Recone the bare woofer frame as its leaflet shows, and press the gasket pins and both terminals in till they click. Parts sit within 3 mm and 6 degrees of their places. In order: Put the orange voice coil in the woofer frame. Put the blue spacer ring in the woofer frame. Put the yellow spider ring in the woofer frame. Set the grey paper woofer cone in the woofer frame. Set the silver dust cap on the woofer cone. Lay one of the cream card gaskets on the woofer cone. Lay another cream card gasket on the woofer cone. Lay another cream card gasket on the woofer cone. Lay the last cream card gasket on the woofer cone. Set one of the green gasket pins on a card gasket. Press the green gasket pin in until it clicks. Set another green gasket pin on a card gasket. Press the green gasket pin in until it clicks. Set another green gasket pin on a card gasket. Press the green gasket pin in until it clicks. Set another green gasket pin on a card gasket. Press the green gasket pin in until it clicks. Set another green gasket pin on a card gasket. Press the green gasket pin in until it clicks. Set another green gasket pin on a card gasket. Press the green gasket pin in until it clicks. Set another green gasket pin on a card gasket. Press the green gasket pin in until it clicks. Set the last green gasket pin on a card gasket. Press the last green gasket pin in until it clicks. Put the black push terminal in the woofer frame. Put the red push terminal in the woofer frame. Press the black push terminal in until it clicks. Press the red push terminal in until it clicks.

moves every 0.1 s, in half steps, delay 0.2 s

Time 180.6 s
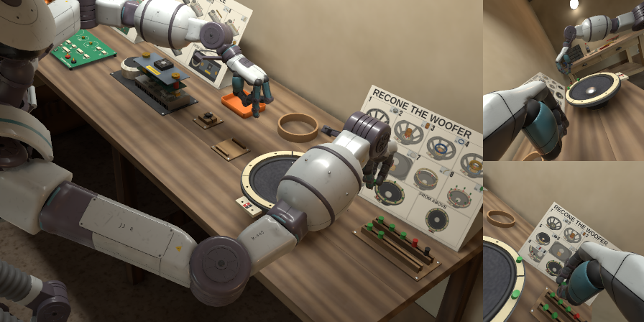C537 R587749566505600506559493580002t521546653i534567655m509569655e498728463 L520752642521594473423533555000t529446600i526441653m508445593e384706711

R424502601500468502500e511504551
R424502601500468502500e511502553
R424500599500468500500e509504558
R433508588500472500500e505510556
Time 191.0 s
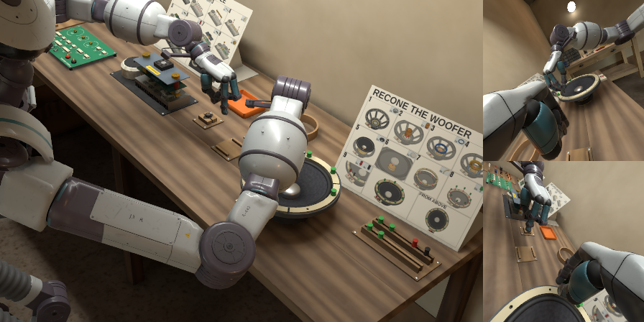C537 R535753608502600506513494599000t522549652i534566654m509574654e499735478 L497752645521594473423533555000t529446600i526440654m508445593e362704715

R500508500
hold
hold
hold
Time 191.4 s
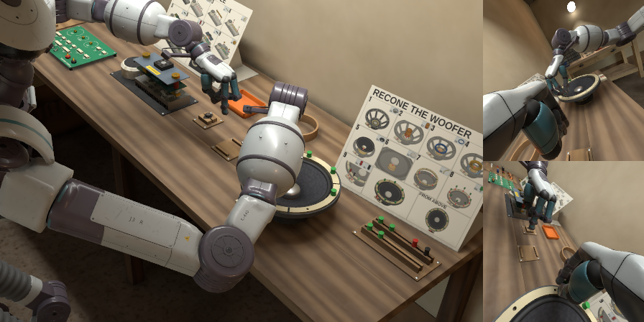C537 R535756609501600507513493599000t522549652i534566654m509574654e498738478 L497752645521594473423533555000t529446600i526440654m508445593e362704715

hold
hold
R500498498
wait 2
Rt499507498m500494498
R498502500
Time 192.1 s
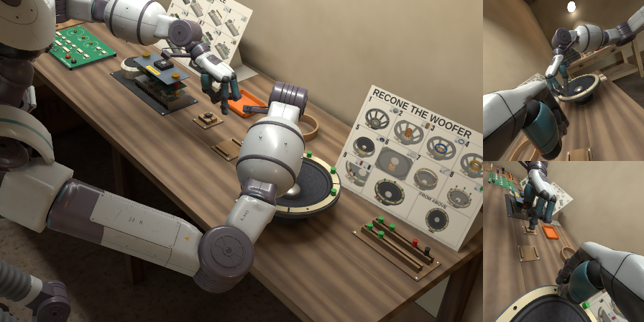C537 R534756609501600507513493599000t522549652i534566654m509574654e498738478 L497752645521594473423533555000t529446600i526440654m508445593e362704715

R496504500502500502500
R492506498504500502500
R492508496504500502500
R494510498504500500500
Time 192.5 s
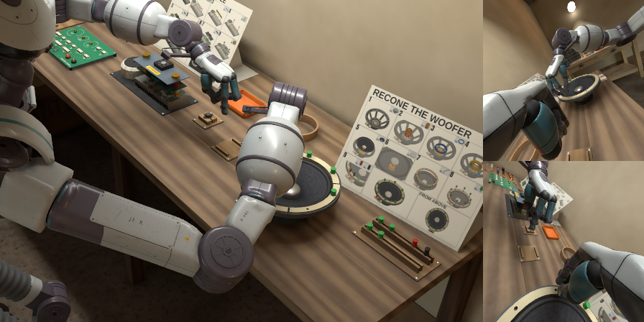C537 R534756609501600507513493599000t521549653i534565654m509575654e498738478 L497752645521594473423533555000t529446600i526440654m508445593e362704715

R498510500
R500512500
R500512500
R500512500
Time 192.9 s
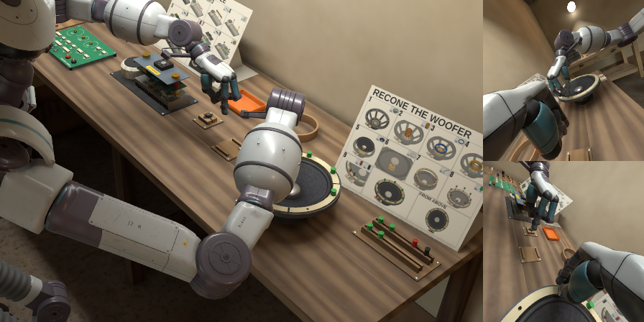C537 R533758608500600510513490599000t521549653i534565654m509575654e497741476 L497752645521594473423533555000t529446600i526440654m508445593e362704715

R500514500
R500516500
R500518500
R500514500500500502500
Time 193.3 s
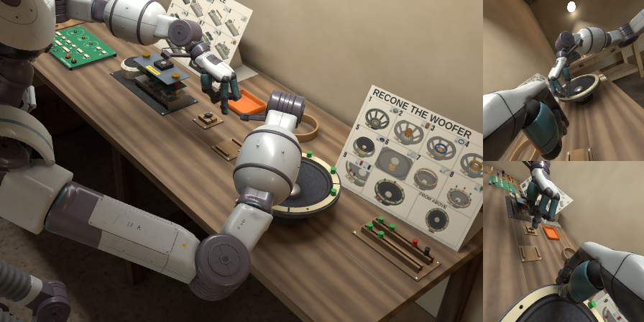C537 R533760608501599510513490599000t521549653i534565654m509574654e496742476 L497752645521594473423533555000t529446600i526440654m508445593e362704715

hold
hold
hold
Rt499505499i500500499m500496499
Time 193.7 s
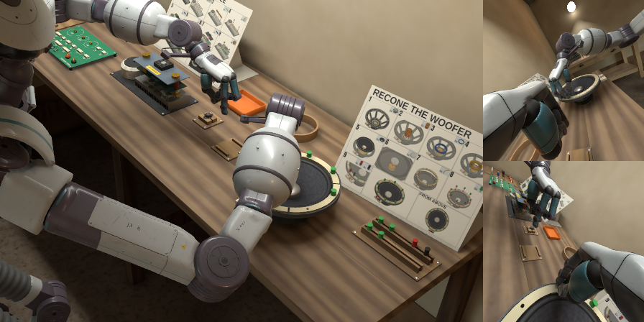C537 R533761608500599510513490599000t521549653i534565654m509574654e496743476 L497752645521594473423533555000t529446600i526440654m508445593e362704715

R500508500t500501500i500500499m500499500
Rt500499500i500501500m500501500
R500504500
R500486500t500499500i500501501m500501500
R500466500t500499500i500502500m500501500 L502498498
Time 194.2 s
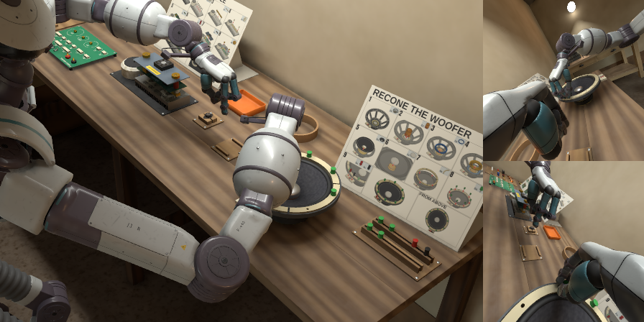C537 R533762608500599510513490599002t521548653i534566654m509575654e496743475 L497752645521594473423533555000t529446600i526440654m508445593e362704715

R502450500t500496500i500504500m500504500 L515498487
R506450496t500492500i500509500m500506500e512470501 L532500472
R529468478500508500500i500509500m500504500 L553502453
R553488455498518500500m500501500 L571504440e585496489
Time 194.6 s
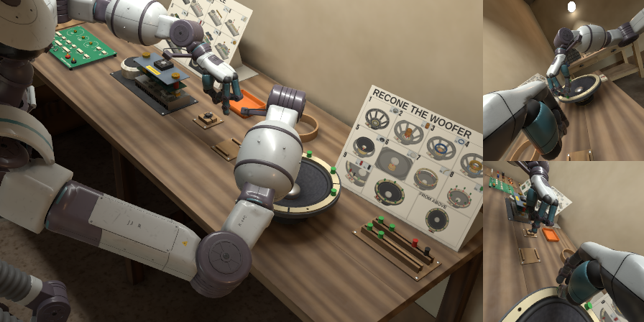C537 R533754608500599510513490599008t521545653i534569654m509578654e497740476 L499752643521594473423533555000t529446600i526440654m508445593e363704715

R576498433498526500500m500499500 L584502427500500500500
R589498421500528500500m500498500 L588500423
R595502414500530500500m500497500 L586500423
R597500416498532500500m500497500e493484454 L584500427e602494466
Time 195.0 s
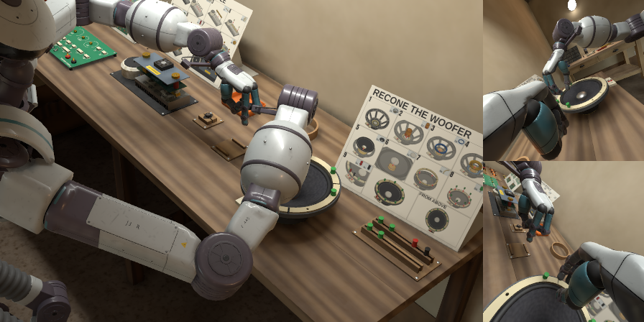C537 R545751598501600509526491596019t521539653i534577654m509581654e498736471 L514752630520594472423533555000t529446600i526440654m508445593e381704712

R597500416498534500500e495480458 L574502435e590490467
R597500416498534498500 L561504448
R595500416498532498500 L536512468
R597498416498532498500 L517516485
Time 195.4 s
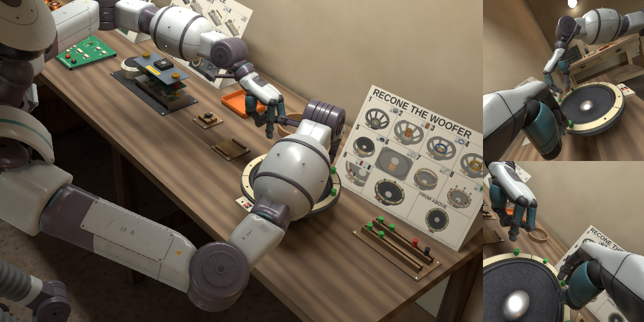C537 R568752577502600508551492586018t521539653i534577654m509577654e496733460 L532753614520594472423532555000t529446600i526440654m508445593e406704704

R595500416498532498500 L504516498
R593504418498532498500e499484486 L500512502
R584516427498530498500e499488490 L498514502
R569532442498528498500e498498494 L500516500
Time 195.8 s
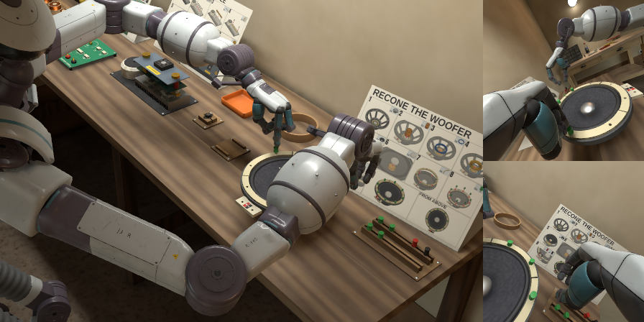C537 R588752559504600506569493572018t521539653i534577654m509577654e495730456 L534756612520594472423533555000t529446600i526440654m508445593e408705702

R546554461498518498500 L500518500
R527570478 L500518502
R512588493 L500522502
R506596500 L500526500
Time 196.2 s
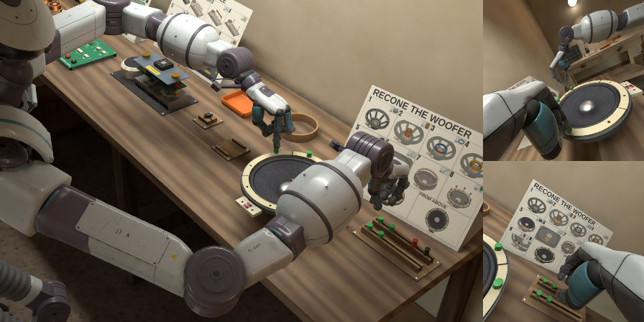C537 R598759550504600505578494562018t521539653i534577654m509577654e495730456 L534758612521594472423533555000t529446600i526440654m508445593e408706702

R502584502
R502568502
R500548500 L500516502
R500538500e496510498
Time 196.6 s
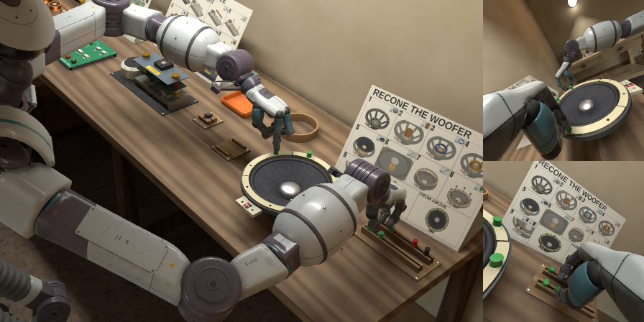C537 R599778549505600504578493562018t521539653i534577654m509577654e492739456 L534759612521594472423534554000t529446600i526440654m508445593e408707702

R502522500
hold
hold
hold
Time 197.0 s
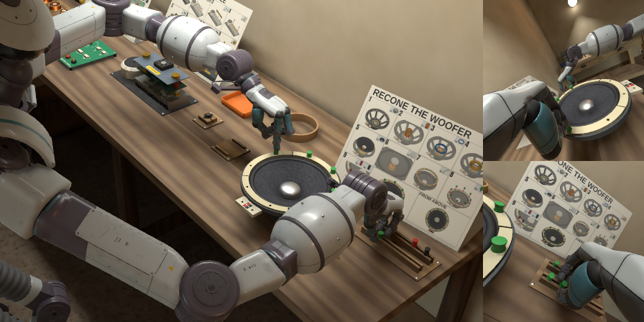C537 R599783549505600504578493562018t521539653i534577654m509577654e491741456 L534759612521594472423534554000t529446600i526440654m508445593e408707702

hold
hold
R502502502
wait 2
R502502502 Li500502499
hold
Rt500501500m500499500 L500514500
Rt500504500i500496500m500496500 L500496500i500501500
L500476500i500499500
R502500500t500504500m500501500 L496460502i500501500e494476504
Rt500504500i500496500 L486454505
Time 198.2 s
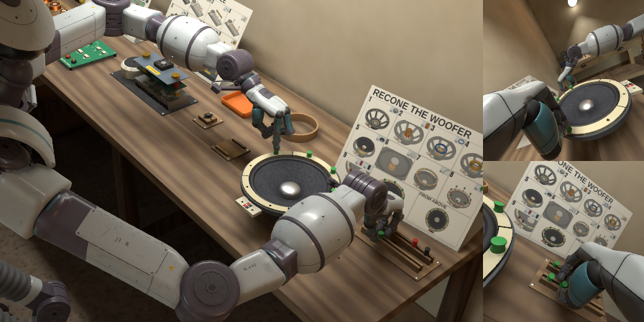C537 R599784549505600504578493562016t521540653i534576654m509576654e491741456 L534759612521594472423533554000t529446600i526440654m508445593e408707702

Rt500504500m500502500 L459470512i500499500
Rt500504500i500496500 L431490520
Rt500504500i500501500 L408500532i500501500e412494535
R498498502t500500499i500499500 L396500534e398492536
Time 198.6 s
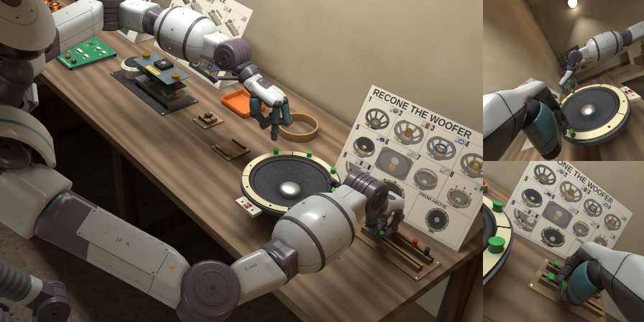C537 R600784549505600504578493562009t521545653i534572654m509577654e492741456 L530751613521594473423533555000t529445600i526441653m508445593e405703704

R498480500t500503498i499498499m500498499 L390498535i500501500e390496533
R500460500t501507498i499496499m500496499 L388500535e387498527
R502436500t501508498i499496499 L388500537i500499500e383500521
R500422500m500496499 L390500535e383500515
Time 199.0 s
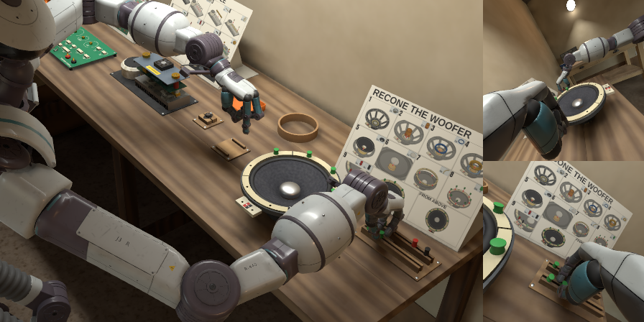C537 R599782549505600504578493562006t522547652i534571655m509577654e492740456 L509751620521594473423533554000t529445600i526441653m508445593e384702712

R498398502 L400498532e390496509
R488396505i500497499m500495498 L415502527
R473404514500494500500t500506498 L443504517
R453430525500488500500 L467510510
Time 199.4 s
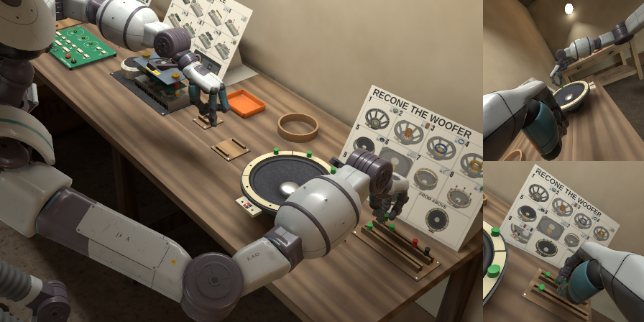C537 R599766549505600504578493562002t522550652i533569654m509576654e494734456 L487751627522594473423533554000t529446600i526440654m508445593e359701715

R428460540500480502500 L488508505
R409480550500474502500e495500484
R395494554500472502500e493506482
R389498557500472502500e493510488
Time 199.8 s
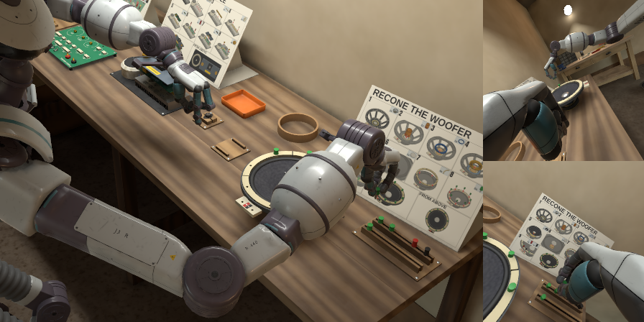C537 R587749556505600505571493570002t522550652i534568654m509576654e494729453 L478752630521594473423533555000t529446600i526441653m508445593e349701715

R385502561500472502500
R385502561500472502500
R385502561500470502500
R387502561500470502500
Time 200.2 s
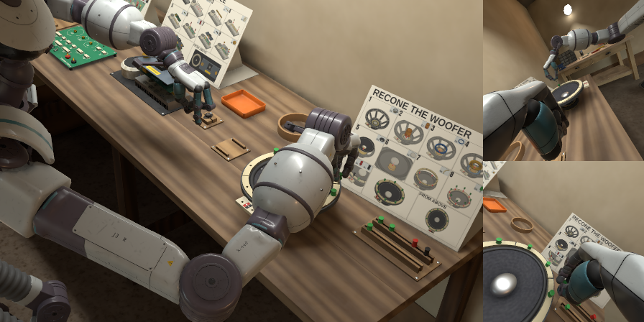C537 R567749567505600505558493581002t522550652i534568654m509576654e493731451 L478752630521594473423533555000t529446600i526441653m508445593e350701715

R387502561500472504500e503510516
R385502561500472504500e505508520
R385500559500470502500
R389504559500472502500
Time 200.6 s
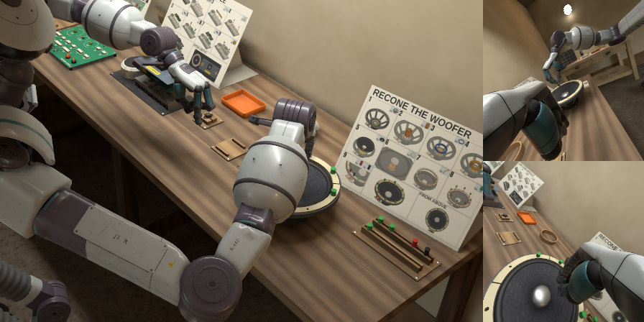C537 R540749581503600506537493592002t522550652i534568654m509576654e493734454 L478752630520594473423533555000t529446600i526441653m508445593e350701715

R409516550500476502500
R434530536500482502500
R463536520
R484534507502496502500t499503499i499500500m500497499
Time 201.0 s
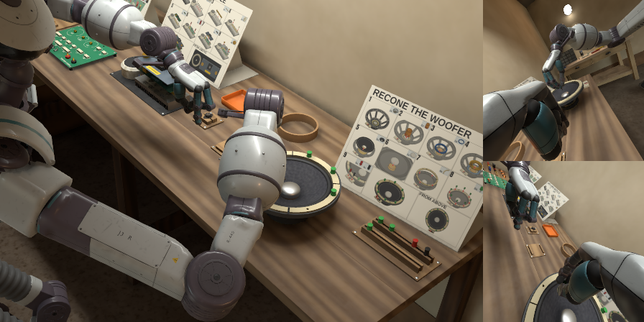C537 R519751592502600506520494598002t522550652i534568654m509576654e494738460 L478752630521594473423533555000t529446600i526441653m508445593e350701715

R496522500
R500508500
hold
hold
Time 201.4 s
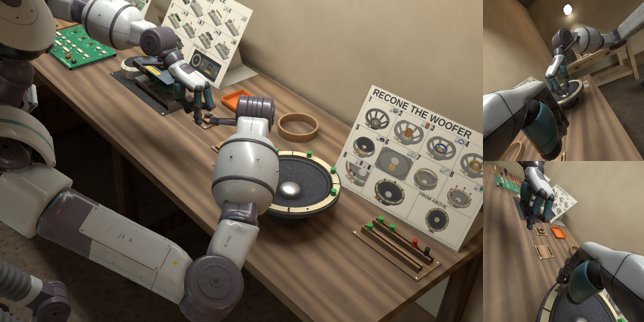C537 R516756594501600507517493598002t522549652i533568654m509576654e493741460 L478752630520594473423533555000t529446600i526441653m508445593e350701715

hold
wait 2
R500500498
hold
hold
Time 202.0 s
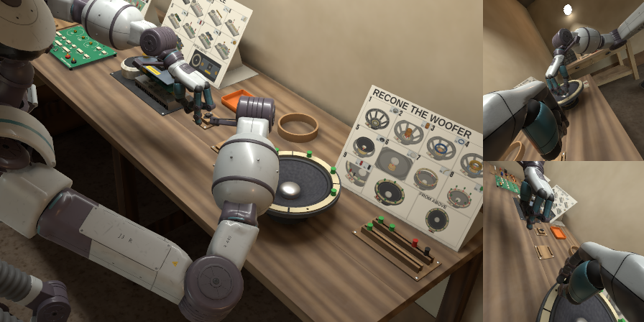C537 R516756594501600507517493598002t522549652i533568654m509576654e493741460 L478752630521594473423533555000t529446600i526441653m508445593e350701715

hold
R498500500
R494504498502500500500
R494508498504500500500
R496510498
R498512498
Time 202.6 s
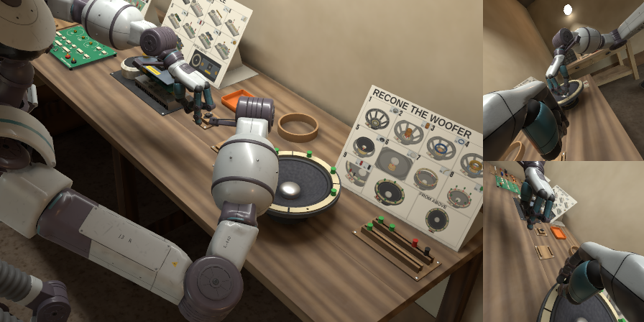C537 R515757594501600508517492598002t522549652i533568654m509576654e492742458 L478752630521594473423533555000t529446600i526441653m508445593e350701715

R498512500
R500512502
R500512502
R500514500
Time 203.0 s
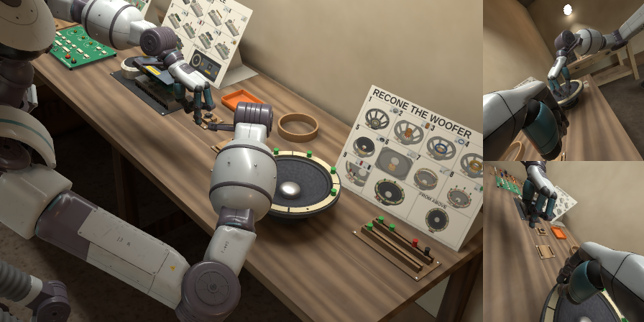C537 R515759594501600509517491598002t521549652i533568654m509576654e491743458 L478752630521594473423533555000t529446600i526441653m508445593e350701715

R500518498t500505498m499495498
R500516500t500506498i500499500
hold
R500506500
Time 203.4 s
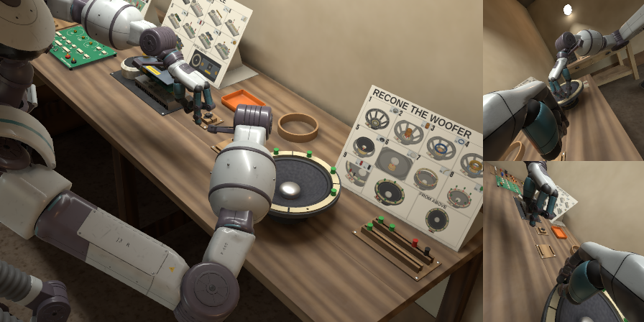C537 R515761594501600509517491598002t521550652i533568654m509576654e491744458 L478752630521594473423533555000t529446600i526441653m508445593e350701715

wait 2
Rt500503499m500498499
R500504500t499500500i500501500m500499500
R500502500t500499500m500501500
R500500500t500499500i500501500
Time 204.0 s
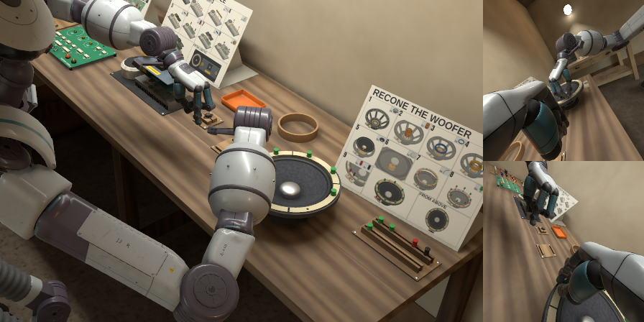C537 R515761594501600509517491598002t522550652i533568654m508575654e491744457 L478752630521594473423533555000t529446600i526441653m508445593e350701715

R500484500t500499500i500501500m500501500
R500466502t500499500i500502500m500502500e510478503 L502500498
R502454502t500496500i500505500m500504500 L515500487
R508454498500502500500t500494500i500505500 L532500472
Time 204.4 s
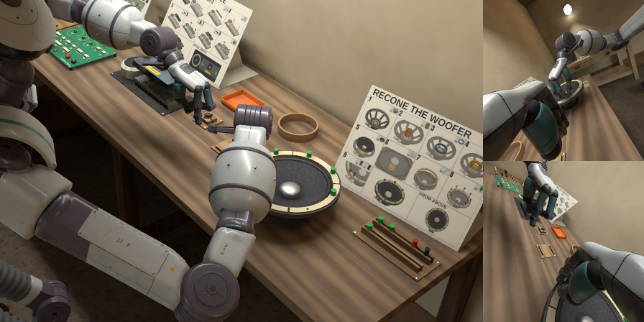C537 R515759594501600509517491598005t521548652i533570654m508577654e491744458 L479752630520594473423533555000t529446600i526441653m508445593e350701715

R533470486500508502500t500493500i500505500 L555502455
R563488474500514502500t500495501m501500500 L573502440e600500496
R592500464498520500500t500496501i500502500m501498500 L584504429e618496489
R610500457498524500500 L588502425e621498483
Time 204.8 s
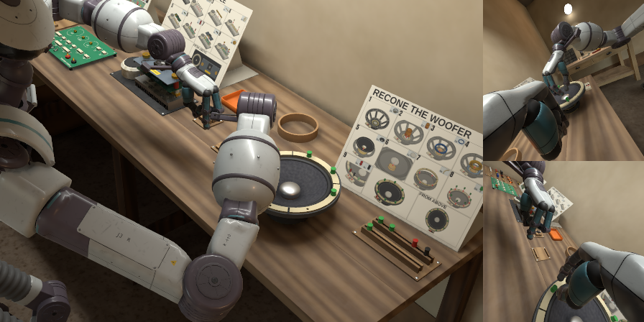C537 R521751591501600509522491597017t521541652i533576654m508581654e493738457 L489752621520594472423533555000t529446600i526441653m508445593e365702715

R617500453500526500500m500497500 L588500423e623502475
R617500453500526498500 L586502427e616504469
R617500453500526498500 L576502435e600504468
R617500453500528498500 L563506448e577504473
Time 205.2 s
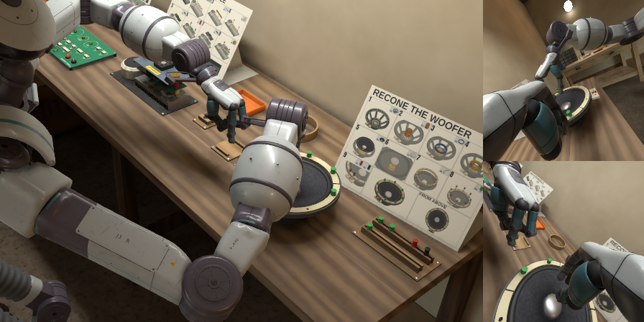C537 R542751583502600508537492593018t521539653i533577654m509578654e493736455 L505752607520594472423532555000t529446600i526441653m508445593e385702712

R618500455498528498500 L538512468
R618498455498528498500 L517516485
R618500457500526498500 L504516498
R618500455500526498500 L500514502
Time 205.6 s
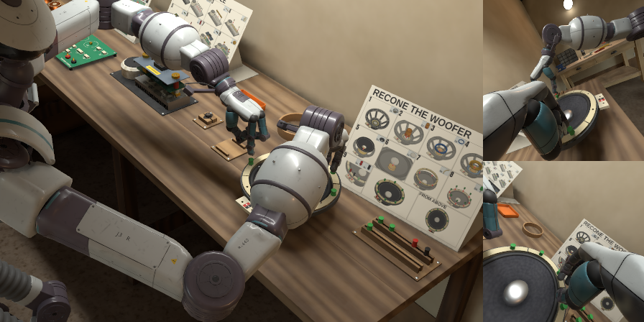C537 R570751571503600506556493582017t521539653i533577654m509577654e495732456 L516754597520594473423532555000t529446600i526441653m508445593e403703705

R620500455498528498500e514476525 L500512500
R616504455498528496500e516474529 L500514500
R600516462498524496500 L500516500
R578536469498522496500 L498518500
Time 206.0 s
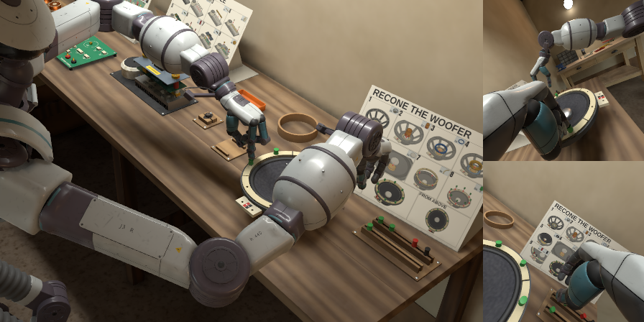C537 R595752561503600505571494570017t521539653i533577654m509577654e498728462 L516757597520594472423533555000t529446600i526441653m508445593e403705705

R553556481 L498522500i500498501
R533574488 L500526500
R516588497500502498500
R506594500 Li499500500
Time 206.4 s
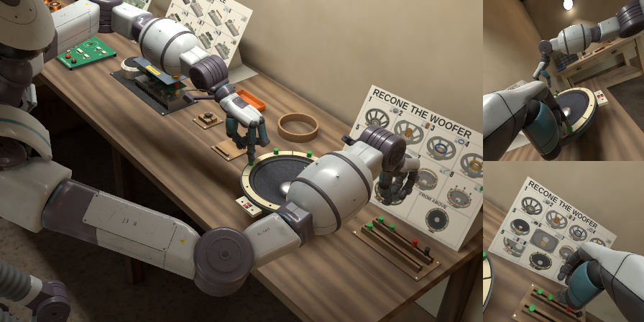C537 R606760556505600504578494563017t521539653i533577654m509577654e499728467 L516758597521594472423534554000t529446600i526440654m508445593e403705705

R502582500e490532499
R502566500e492522498
R502548500
R500538502 Li500501500
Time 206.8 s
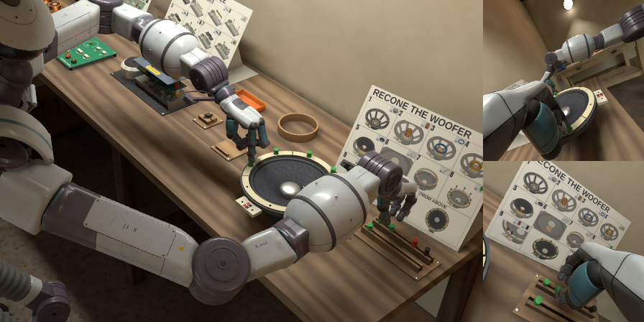C537 R608778556505600504578493562017t521539653i533577654m509577654e496737468 L516759597521594472423534554000t529446600i526440654m508445593e403706705

R502520502
R502508502
hold
Li500501500
